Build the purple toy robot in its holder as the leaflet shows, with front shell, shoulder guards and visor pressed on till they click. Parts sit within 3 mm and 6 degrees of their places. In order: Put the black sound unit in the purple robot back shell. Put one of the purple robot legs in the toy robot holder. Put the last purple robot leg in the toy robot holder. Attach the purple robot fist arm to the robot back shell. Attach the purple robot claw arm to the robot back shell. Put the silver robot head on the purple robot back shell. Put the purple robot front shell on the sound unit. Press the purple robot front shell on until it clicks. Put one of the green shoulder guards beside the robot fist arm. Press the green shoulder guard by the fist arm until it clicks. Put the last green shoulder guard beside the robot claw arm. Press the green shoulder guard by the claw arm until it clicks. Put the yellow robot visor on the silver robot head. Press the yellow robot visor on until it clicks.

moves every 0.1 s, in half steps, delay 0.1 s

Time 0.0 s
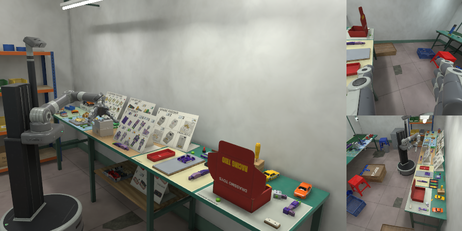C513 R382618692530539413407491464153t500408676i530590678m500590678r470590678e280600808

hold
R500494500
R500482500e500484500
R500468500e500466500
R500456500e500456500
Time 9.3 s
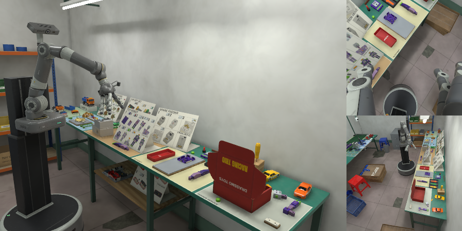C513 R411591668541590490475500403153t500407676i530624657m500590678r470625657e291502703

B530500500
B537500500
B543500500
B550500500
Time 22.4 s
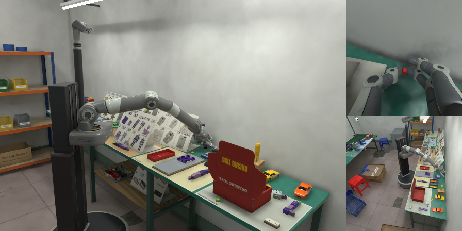C513 R570675743538572559586495450008t500484677i530519678m500515679r470623658e468575665

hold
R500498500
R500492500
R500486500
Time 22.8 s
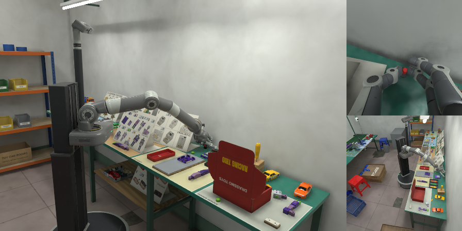C513 R570675743538572559586496450007t500485676i530519678m500515679r470623658e468575665

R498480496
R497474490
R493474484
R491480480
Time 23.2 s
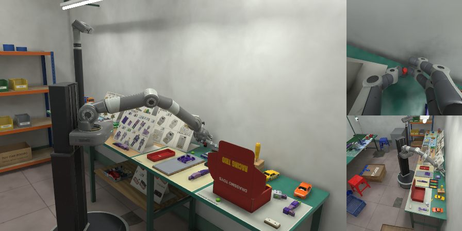C513 R570670741538572559586495450007t500485676i530519678m500515679r470623658e467571664

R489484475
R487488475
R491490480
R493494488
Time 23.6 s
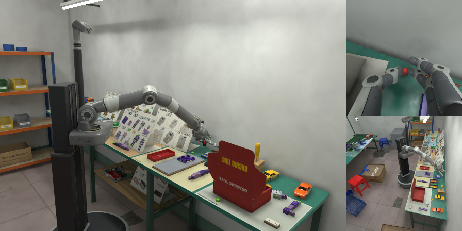C513 R567667736538572558586495449007t500485676i530519678m500515679r470623658e466566659

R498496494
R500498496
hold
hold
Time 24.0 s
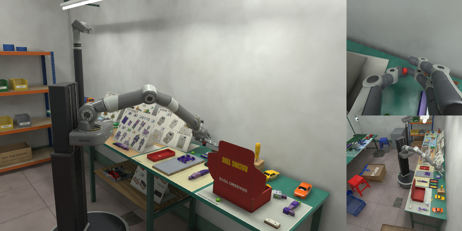C513 R567667735538572559586495450007t500485676i530519678m500515679r470623658e466564657

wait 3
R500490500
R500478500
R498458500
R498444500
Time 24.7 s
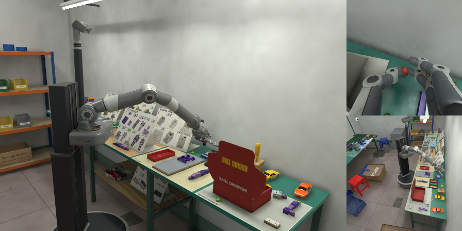C513 R567664735538572559586495450007t500485676i530519678m500515679r470623658e465563657

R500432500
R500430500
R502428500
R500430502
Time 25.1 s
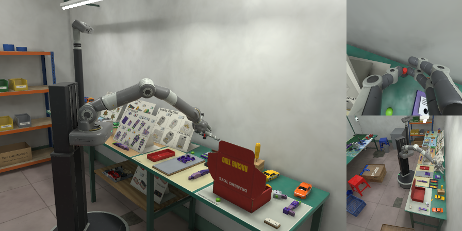C513 R567650735538572559586495449007t500485676i530519678m500515679r470623658e462554658

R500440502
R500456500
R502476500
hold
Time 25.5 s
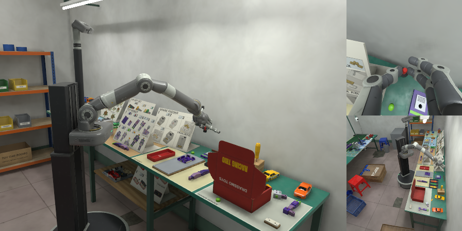C513 R567637735538572558586495450007t500485676i530519678m500515679r470623658e458547659

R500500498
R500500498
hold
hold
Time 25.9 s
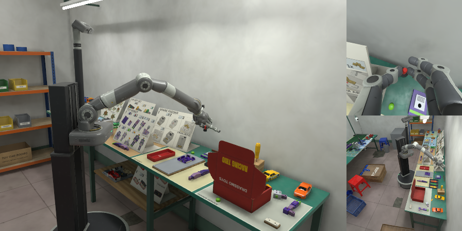C513 R567636735538572559586495450007t500485676i530519678m500515679r470623658e458546660

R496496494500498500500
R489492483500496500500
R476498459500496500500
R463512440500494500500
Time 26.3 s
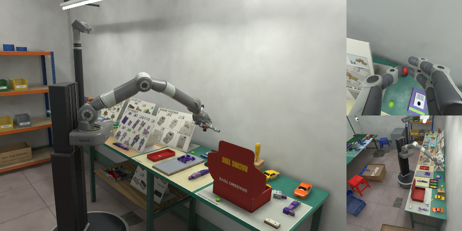C513 R565636732537572559587495451007t500485676i530519678m500515679r470623658e457545658

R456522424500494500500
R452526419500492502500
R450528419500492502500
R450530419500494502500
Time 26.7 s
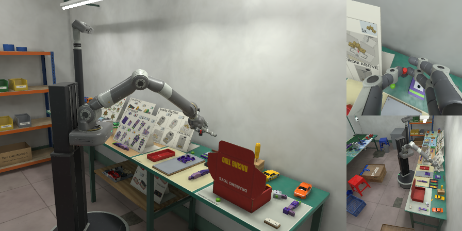C513 R555641716534572560589495455007t500485676i530519678m500515679r470623658e454540644

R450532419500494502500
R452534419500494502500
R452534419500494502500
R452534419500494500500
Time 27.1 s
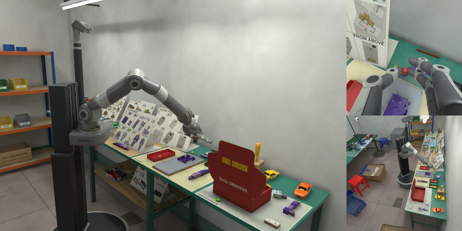C513 R544648698532572561591495459007t500485676i530519678m500515679r470623658e450538628

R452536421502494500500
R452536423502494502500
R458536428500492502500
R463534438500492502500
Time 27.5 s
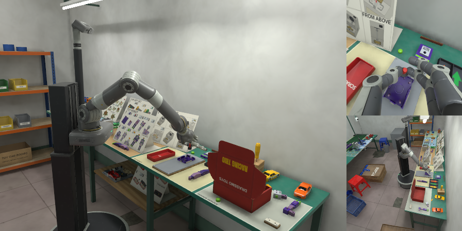C513 R534655680529572563593495463007t500485676i530519678m500515679r470623658e444540612

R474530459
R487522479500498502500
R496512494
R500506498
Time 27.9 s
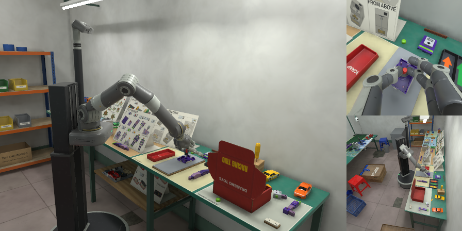C513 R529661673527572564594496466007t500485676i530519678m500515679r470623658e443543605

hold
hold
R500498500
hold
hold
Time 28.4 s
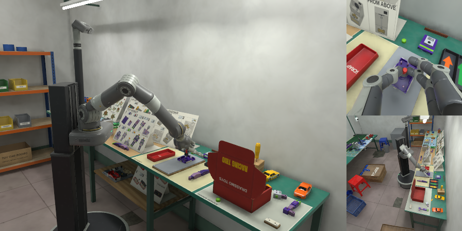C513 R529662673527572564594496466007t500485676i530519678m500515679r470623658e443544605

hold
R498502502
R496506502
R496512500
R498514500
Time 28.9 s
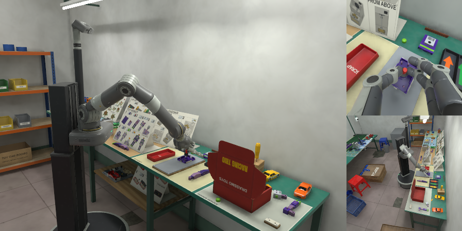C513 R529662673526572564594496466007t500485676i530519678m500515679r470623658e443544605

R500516500
R500516500
R500516500
R500516500
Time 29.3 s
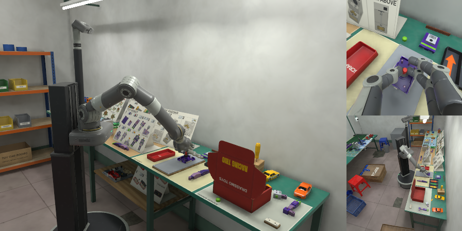C513 R528666673526572564594496466007t500485676i530519678m500515679r470623658e444546604

R500516500
R500516500
R500512498
R500508498
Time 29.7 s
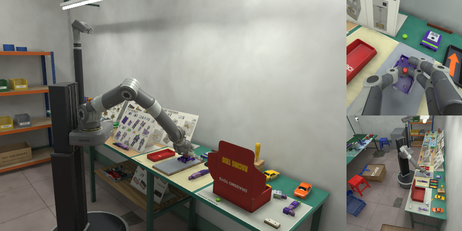C513 R528669673526572564594496466007t500485676i530519678m500515679r470623658e445549603

hold
hold
hold
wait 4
Rt500501500m500499499r500501499
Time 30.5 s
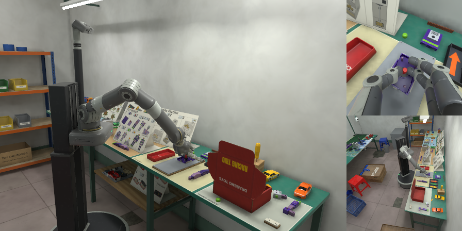C513 R528670673527572564594496466007t500485676i530519678m500515679r470623658e446550603

Rt500499500m500499500r500501500
Rt500498500m500501500r500501500
Rt500497500m500502500
Rt500497500m500503500
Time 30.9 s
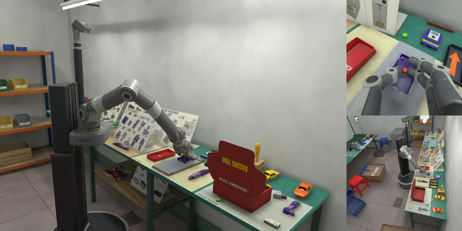C513 R528670673527572564594496466011t500483676i530519678m500517680r470624657e446550603

Rt500493499i500528506m500507499
Ri500565502
Ri500578493m500504499r500502498
Ri500561486m500501499
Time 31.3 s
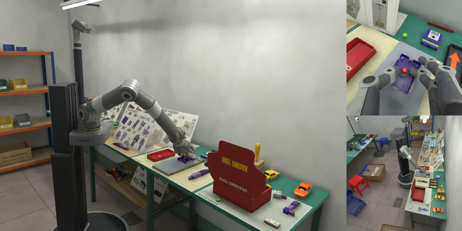C513 R528670673527572564594496466023t500477676i530560685m500523679r470622659e446550603

Rt500499500i500536485r500503497
R500498500i500522487
R500494500i500516489r500504496
R500484502i500513491
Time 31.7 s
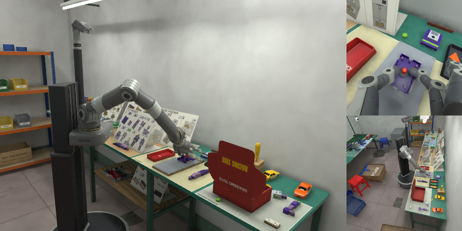C513 R528670673527572564594496466024t500476676i530611667m500523678r470622660e446550603

R500474500i500509493
R500470500i500507495
R498474500
R498482500
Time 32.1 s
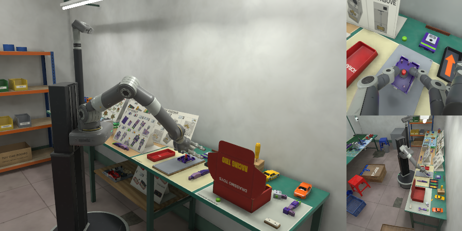C513 R528665673527572564594496465024t500476676i530624658m500523678r470622660e444546604

R500492500
hold
hold
hold
R500484500498500500500t500491500m500508500
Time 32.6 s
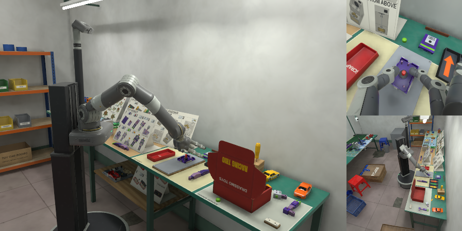C513 R528663673527572564594496466024t500476676i530625657m500523678r470622660e443544605

R500466494496502500500t500490500m500509500
R503456476492508502500
R510454452488512503500
R518466429484514505500
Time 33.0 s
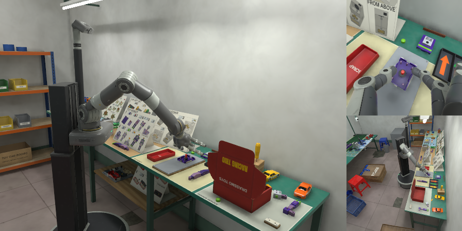C513 R529657670528574561593495463040t500468676i530625657m500531678r470622660e440538608

R520482413482516505500
R523494403482516505500
R523502403484516507500
R525508403484516507500
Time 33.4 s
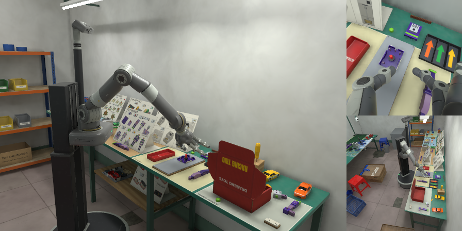C513 R533652652532582547588493453043t500466676i530625657m500532678r470622660e437530614

R525514405482516507500
R523524405482516507500
R523532411484516509500
R518546429484516509500
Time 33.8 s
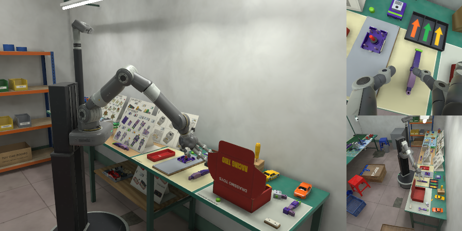C513 R538656630532589533582492443043t500466676i530625657m500532678r470622660e440532617

R513554451486514507500
R505548476490508503500
R502534492
R500516500
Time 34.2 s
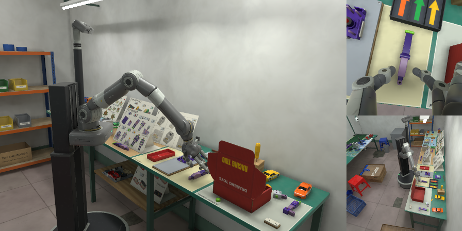C513 R541666618529593522577491437043t500466676i530625657m500532678r470622660e447539619

R500506502
hold
hold
hold
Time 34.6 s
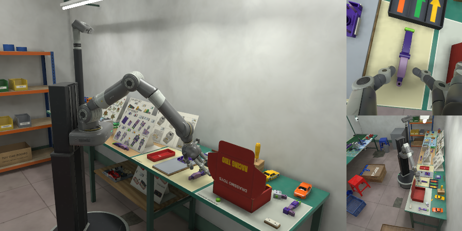C513 R541668618529593521577490437043t500466676i530625657m500532678r470622660e448540619

R500508500
R500516502500498502500
R500522502
R500522500
R498524500
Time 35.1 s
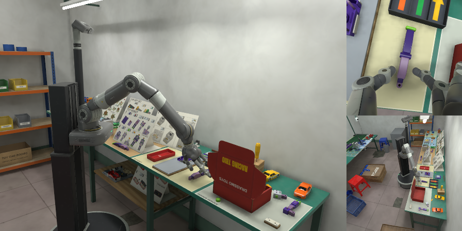C513 R541671618528594521577491437043t500466676i530625657m500532678r470622660e449542619

R500524500
R500520500
R500512500
R500506500
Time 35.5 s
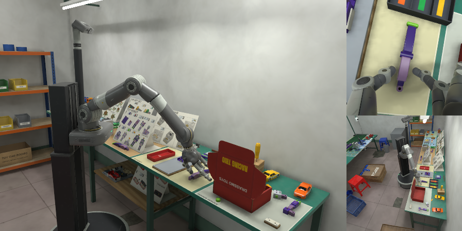C513 R541676618528594521577491437043t500466676i530625657m500532678r470622660e451545618

hold
hold
hold
Rt500504500m500495500r500503497
hold
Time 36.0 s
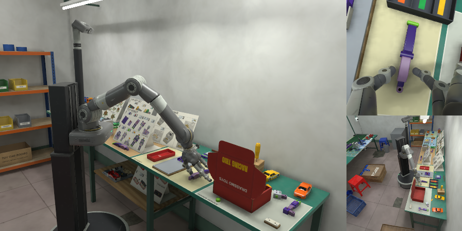C513 R541677618528594521577491437043t500466676i530625657m500532678r470622660e451545618

Rt500504500m500495500
Rt500504500m500495500
Rt500504500m500495500
Rt500504500m500495500
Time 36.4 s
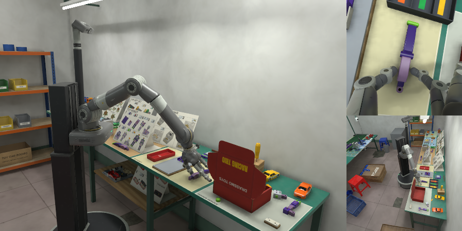C513 R541677618528594521577491437032t500471676i530625657m500525678r470621660e451545618

Rt500504500m500495500
Rt500504500m500495500
Rt500499500m500495500
Rt500507498i500498501m500488496r500502498
Rt500516494i500495504m500475489r500499501
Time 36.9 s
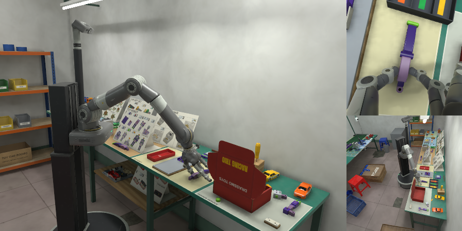C513 R541677618528594521577491437024t500474676i530625657m500521679r470621660e451545618

Rt500524490i500493506m500467482r500495504
R500496500i500492506m500468483r500493505
R500492500t500524490i500492506m500467483r500492506
R500482500t500523491i500492506r500492506
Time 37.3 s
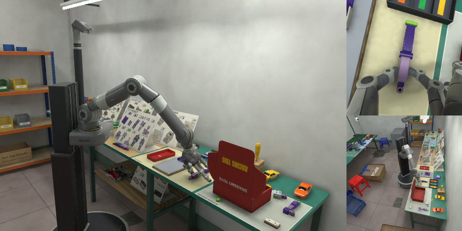C513 R541677618528594521577491437020t500475675i530618663m500518677r470616665e451545618

R500470500i500492505r500492505
R500464500i500492505r500495503
R500468500i500492505
R498480500i500492505r500496502
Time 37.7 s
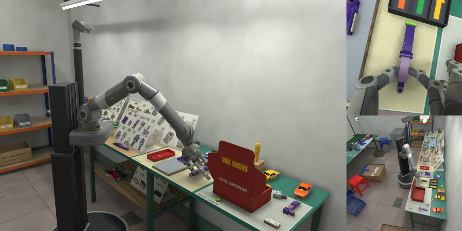C513 R542671618529594521577490437020t500475675i530608670m500518677r470606671e449542619

R500490500i500492505r500495503
hold
Rr500496502
hold
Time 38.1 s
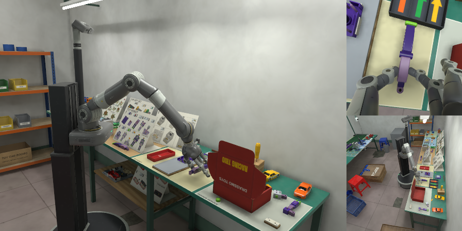C513 R541668618528594521577491437020t500475675i530599675m500518677r470602673e448540620

hold
R500484500i500500499r500498501
R500464500500496500500
R498446502500486500500
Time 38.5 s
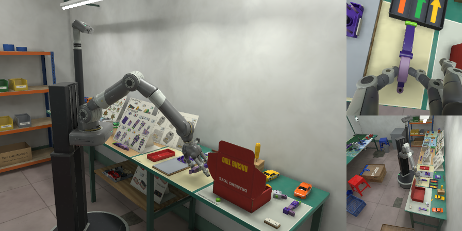C513 R542666618528594521578491438020t500475675i530597675m500518677r470599675e448539620

R496438502500476500500i500497501r500498500
R498444506500470500500
R497456510500464500500r500498500
R495470510500464502500
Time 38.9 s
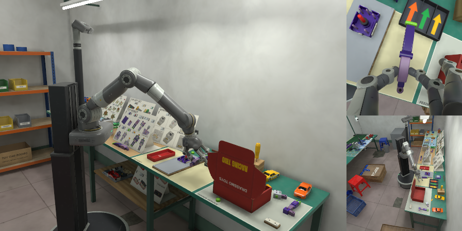C513 R541654619524594526588490454020t500476675i530595676m500518677r470596675e444535619

R493478512500464502500
R491484514502464500500
R493486514502464500500
R493488512500464502500
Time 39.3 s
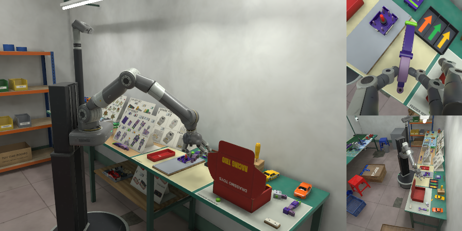C513 R539649622516594531598490480020t500476675i530595676m500518677r470595676e443536617

R491492518500464502500
R491494520500464500500
R491494518500464500500
R491494518500464500500
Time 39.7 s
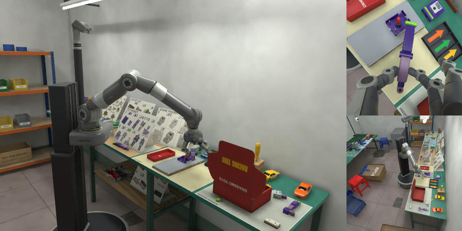C513 R537647625506594534599490508020t500476675i530595676m500518677r470595676e445538616

R491498518502464502500
R489500519502464502500
R491500518500464500500
R489498519500464500500
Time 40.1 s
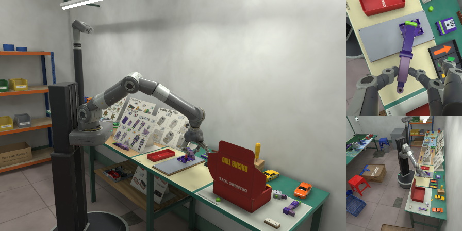C513 R535647630496594535593491535020t500476675i530595676m500518677r470595676e447541616

R489500521500464502500
R489502519500464502500
R491502520500464500500
R489504521500464500500
